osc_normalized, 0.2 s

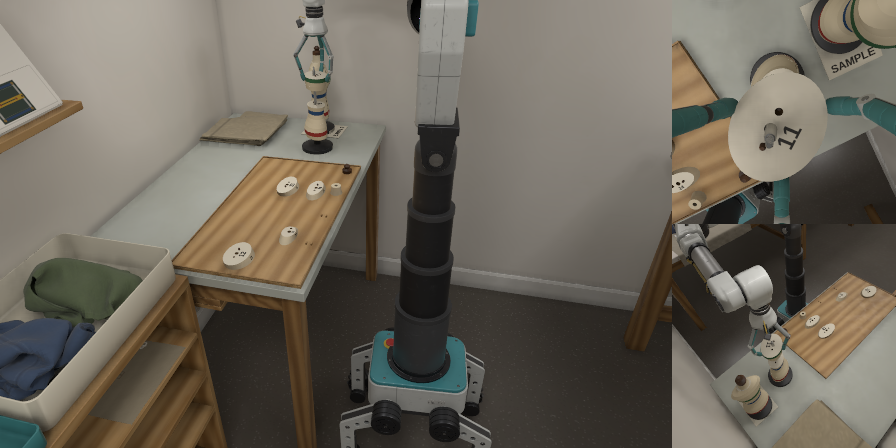R 416 -659 1080, -1 -1 -100, -91 -42 1, 84, tips 0 -51 199, 42 22 199, -41 21 199. Base. Camera 44 1159 1652, 15 -83 -55, -99 -16 -3

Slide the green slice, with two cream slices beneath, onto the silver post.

[0.001, 0.001, -0.156, 0.000, 0.000, 0.000, 0.21, 0.000, 0.000, 0.000, 0.000, 0.000, 0.000, 0.000, 0.000, 0.000, 0.000, 0.000, 0.000]
